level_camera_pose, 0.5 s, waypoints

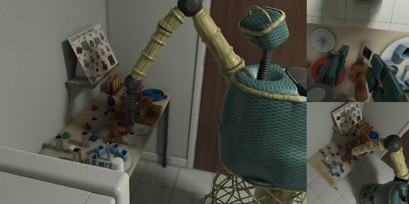R -95 848 1410, 1 100 1, -46 1 -89, 47. Camera 1005, 1 46 89, 100 -2 0
R476712602501600501454501411047

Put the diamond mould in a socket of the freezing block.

R474718597500600499452499412047
